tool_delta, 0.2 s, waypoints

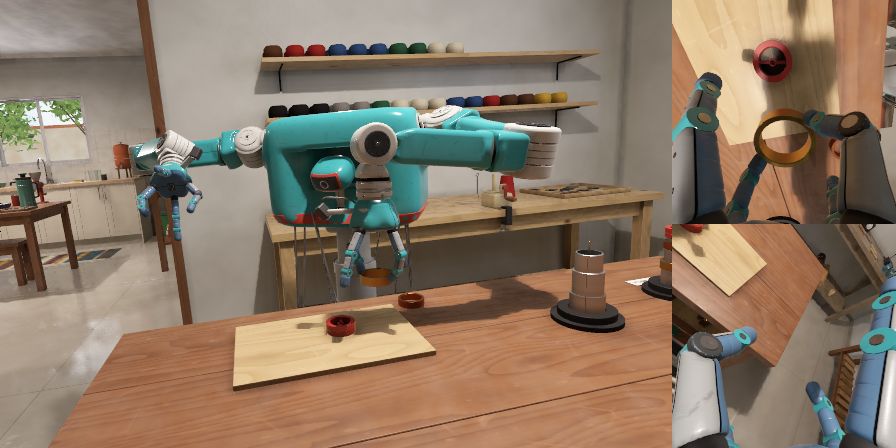R -350 103 837, 16 58 -80, -98 -1 -20, 69, tips 0 -42 123, 96 0 109, 0 41 123, -94 0 111. L 54 214 682, -3 100 -3, -70 0 71, 52, tips 0 32 123, 76 0 122, 0 -33 123, -76 0 122. Base. Camera 319, -1 18 98, 100 7 0

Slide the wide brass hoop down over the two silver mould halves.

R500500500500500500501t500501500i500500500m500500500r497500497 L464461487500499500485t500488496i500500500m500518494r500500500
